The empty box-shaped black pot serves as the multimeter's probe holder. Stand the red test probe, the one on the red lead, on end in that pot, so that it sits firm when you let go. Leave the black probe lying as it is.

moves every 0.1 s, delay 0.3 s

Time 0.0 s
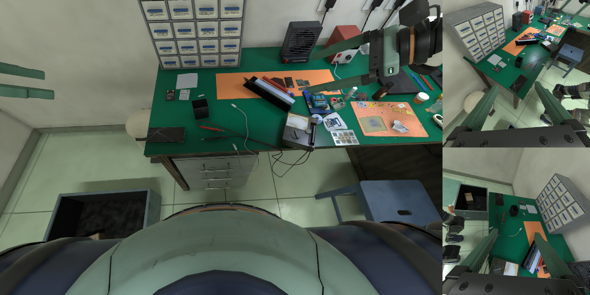C563 R555574338429562534520472594080e625568260 L408568324561566545565491425080e373570239

hold
L507503502500501501500
L517507506500503501500
L528511511500505502500
L538516514500507503500
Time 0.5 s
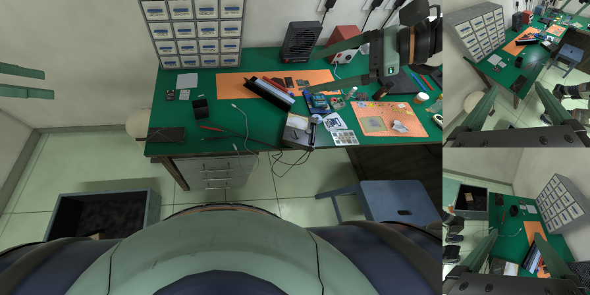C563 R555574338429562534520472594080e625568260 L408568324561566545565491425080e373570239

L543518515500508504500e504501525
L544519516500509504495e510512534
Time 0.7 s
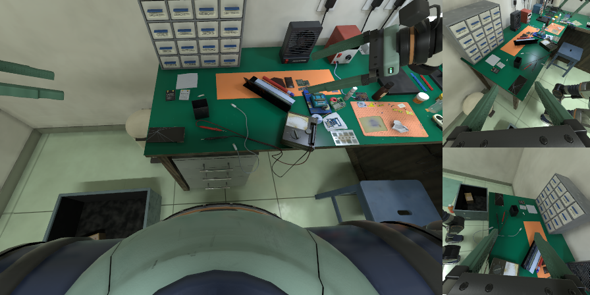C562 R555574338429562534520472594080e625568260 L413570326561566543563492423080e373570239

L545520517501510504500
L545521517500510504487
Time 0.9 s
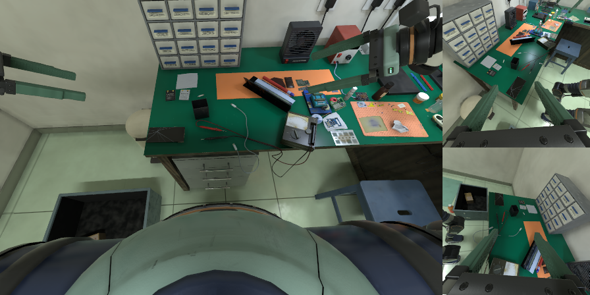C562 R555574338429562534520472594080e625568260 L420573328562568540560493420080e373568243

L545522516500510504500
L544523515500510505491
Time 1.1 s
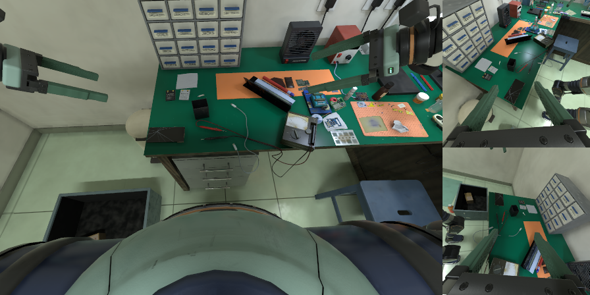C562 R555574338429562534520472594080e625568260 L429577331562570536555494417080e375570250

L543524514501511505500
L542525514501512505489
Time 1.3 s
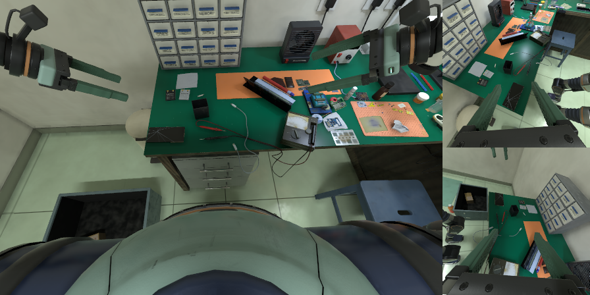C563 R555574338429562534520472594080e625568260 L441583336562573530547496412067e379574258

L540527513500512506500
L539529513500513507493
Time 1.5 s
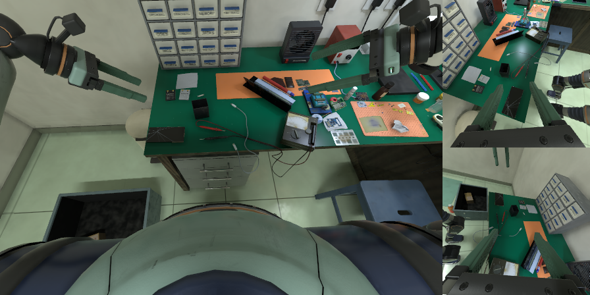C563 R555574338429562534520472594080e625568260 L451588339561575525540498408058e384577266

L536530512500514507500
L534531510500515507500
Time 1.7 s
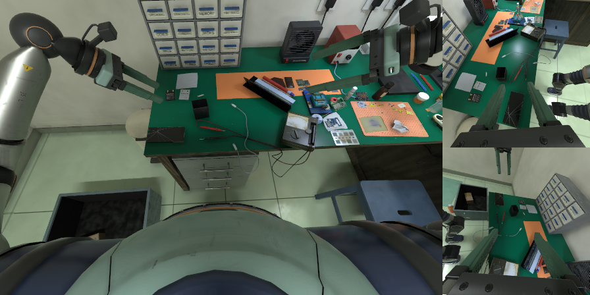C563 R555574338429562534520472594080e625568260 L460594342560577519531499405047e390579273

L529532508500516507500
L522532506500516507500
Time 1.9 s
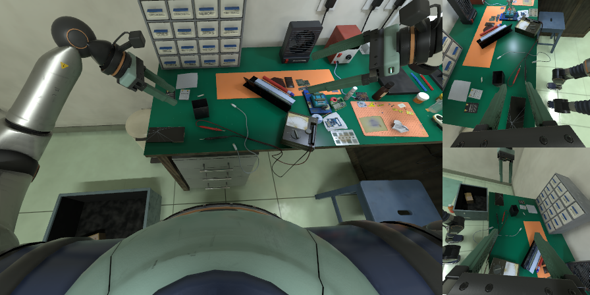C563 R555574338429562534520472594080e625568260 L468600345558581513521501402042e397581280

L516531503500516508500
L510530501501516508500
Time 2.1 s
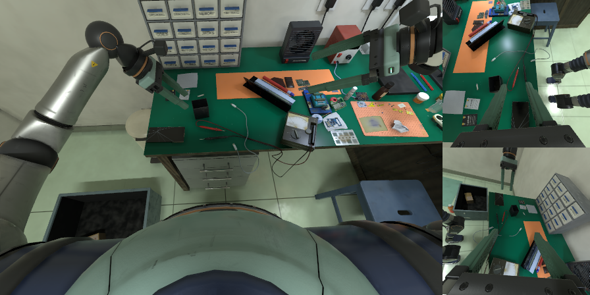C563 R555574338429562534520472594080e625568260 L474606346555583508512501401042e404581286

L505526499501514506500
L500520498500510505500
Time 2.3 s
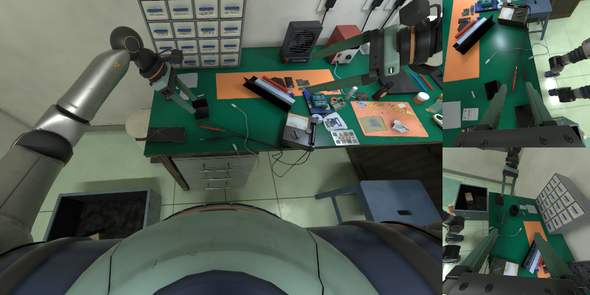C563 R555574338429562534520472594080e625568260 L480614348550587499497501400042e411581290

L498512498500506503500
L499504500500503501500
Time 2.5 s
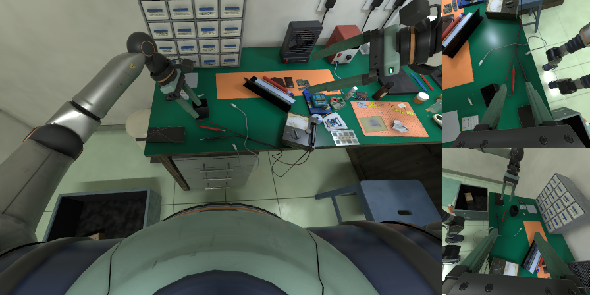C563 R556574338429562534520472594080e625568260 L482621348545589494485501401042e415581293

L500501500
hold
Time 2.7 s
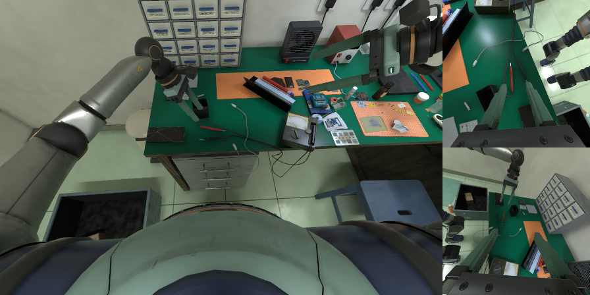C563 R555574338429562534520472594080e625568260 L481624347541591491478500402042e418581294

L500500500500499500477
L502501504
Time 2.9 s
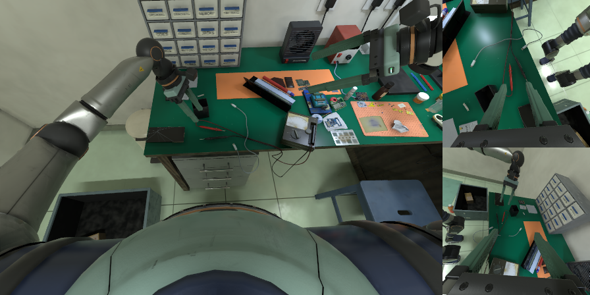C563 R555574338429562534520472594080e625568260 L481625348541591490477500403042e418581294

L505502509500500500500
L506509511
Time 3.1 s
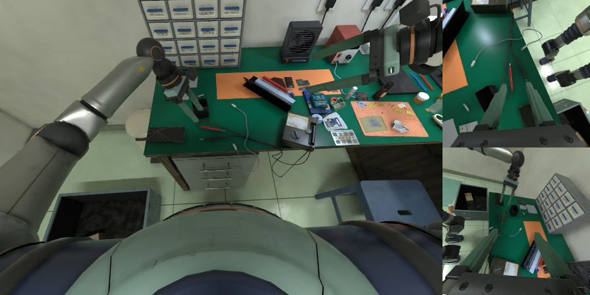C563 R555574338429562534520472594080e625568260 L481625347541591490477500403042e418581294

L504520508
L502526505
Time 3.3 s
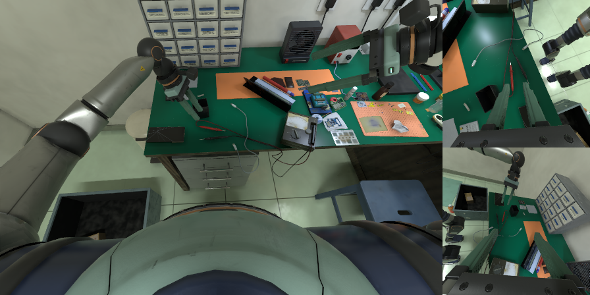C562 R555574338429562534520472594080e625568260 L482625349541591490477500403024e419581294

L501525503
L501525501
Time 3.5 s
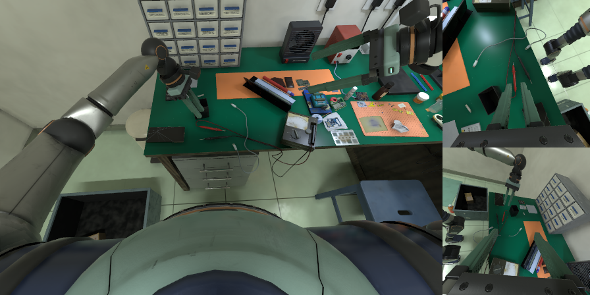C563 R555574338429562534520472594080e625568260 L483628351541591490477500403019e422580296

L500524501
L500524500
